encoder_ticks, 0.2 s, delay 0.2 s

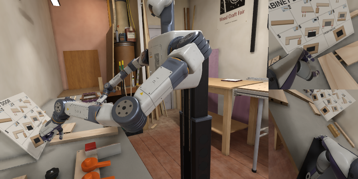R joints 17 84 -53 77 140 -34 -80, 428 -553 -3, 1 0 -100, 83 56 1, 96, tips 14 -37 106, 21 127 109, 3 128 110, -13 128 107, -29 120 89. L joints 52 9 -58 65 33 -53 51, 680 -43 50, -2 -34 -94, -100 7 0, 23, tips 16 -20 125, 15 -73 126, 6 -43 74, -10 -41 66, -22 -39 60. Torso joints 785. Base. Camera 428 682 386, -24 -95 -18, -96 26 -8
2242,3004,1443,2930,3643,1660,1136,96,14,-37,106,21,127,109,3,128,110,-13,128,107,-29,120,89,2639,2146,1388,2791,2423,1441,2627,23,16,-20,125,15,-73,126,6,-43,74,-10,-41,66,-22,-39,60,785,0,0,2048

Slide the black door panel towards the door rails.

2243,3000,1444,2950,3627,1642,1119,96,17,-35,108,21,126,110,4,127,111,-13,125,110,-29,121,89,2639,2146,1388,2790,2424,1442,2626,24,15,-20,125,15,-73,126,6,-43,74,-10,-41,65,-21,-39,59,785,0,0,2048
